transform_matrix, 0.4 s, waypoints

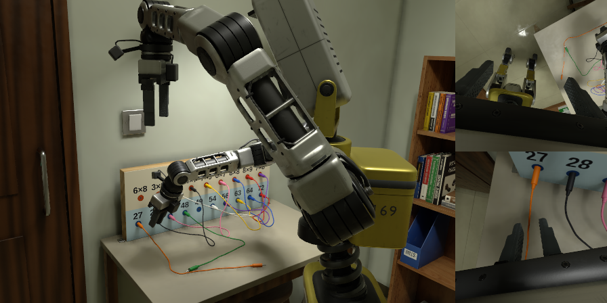R 502 -389 108, 41 -19 -89, -43 -90 0, 25. L 401 -42 523, 0 0 -100, 0 -100 0, 110. Base. Camera 176 805 668, 8 -97 -25, -100 -9 3
right matrix: 0.806 -0.426 0.412 0.502 -0.379 -0.905 -0.194 -0.389 0.455 0.000 -0.890 0.108; gripper: 0.025
left matrix: 1.000 0.001 -0.001 0.401 0.001 -1.000 -0.001 -0.042 -0.001 0.001 -1.000 0.523; gripper: 0.110
base: 0.000 0.000 0.000

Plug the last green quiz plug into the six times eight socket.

right matrix: 0.886 0.086 0.456 0.434 0.078 -0.996 0.037 -0.357 0.458 0.003 -0.889 0.093
left matrix: 1.000 0.001 0.000 0.401 0.001 -1.000 0.000 -0.042 0.000 0.000 -1.000 0.523
